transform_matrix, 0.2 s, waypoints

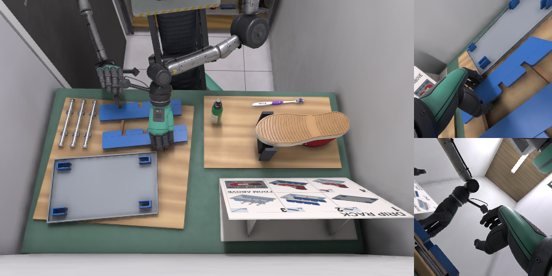R 294 -232 120, 100 2 6, -6 35 93, 40, tips 15 19 124, 21 74 125, 4 75 125, -13 75 122, -27 77 109. L 410 -126 30, 0 2 -100, -97 24 0, 54, tips 16 -15 124, 20 -85 125, 4 -83 125, -13 -81 121, -28 -82 109. Base. Camera 782 -60 911, -35 9 -93, 19 98 3
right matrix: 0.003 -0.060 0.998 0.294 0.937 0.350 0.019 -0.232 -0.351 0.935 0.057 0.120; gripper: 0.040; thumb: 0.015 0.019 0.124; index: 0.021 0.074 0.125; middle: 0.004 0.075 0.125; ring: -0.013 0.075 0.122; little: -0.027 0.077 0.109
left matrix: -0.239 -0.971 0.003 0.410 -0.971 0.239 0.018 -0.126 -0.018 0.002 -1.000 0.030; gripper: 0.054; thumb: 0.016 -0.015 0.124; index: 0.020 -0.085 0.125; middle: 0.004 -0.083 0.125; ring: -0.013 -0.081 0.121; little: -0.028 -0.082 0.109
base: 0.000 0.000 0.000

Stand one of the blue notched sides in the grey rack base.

left matrix: -0.239 -0.971 0.003 0.410 -0.971 0.239 0.018 -0.126 -0.019 0.001 -1.000 0.030; gripper: 0.040; thumb: 0.018 -0.050 0.114; index: 0.021 -0.064 0.123; middle: 0.005 -0.071 0.123; ring: -0.013 -0.076 0.121; little: -0.028 -0.080 0.109
